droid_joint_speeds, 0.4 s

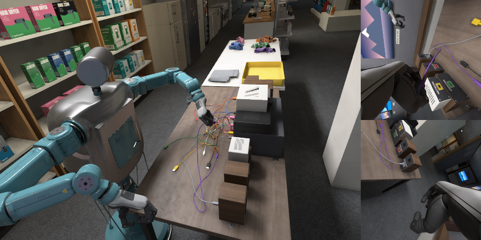R joints 101 92 -89 131 70 -61 12, 428 -376 230, 12 -25 -96, 89 46 -1, 17, tips 17 24 107, 17 69 108, 7 44 74. L joints 85 65 -76 119 76 -44 -40, 531 208 237, 63 8 -77, -12 99 0, 2, tips 18 -34 107, 19 -57 108, 7 -45 63. Torso joints 302. Base. Camera 741 -670 830, -34 78 -52, 94 33 -12

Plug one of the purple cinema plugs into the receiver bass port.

[0.00, 0.00, 0.00, 0.00, 0.00, 0.00, 0.00, 0.82, 0.000, 0.000, 0.000, 0.000, 0.000, 0.000, 0.000, 0.000, 0.000, 0.22, 0.03, 0.05, 0.19, 0.36, -0.15, -0.16, 1.00, 0.001, -0.007, -0.007, 0.001, 0.005, -0.007, 0.000, 0.000, 0.000, -0.001, 0.000, 0.000, 0.000]
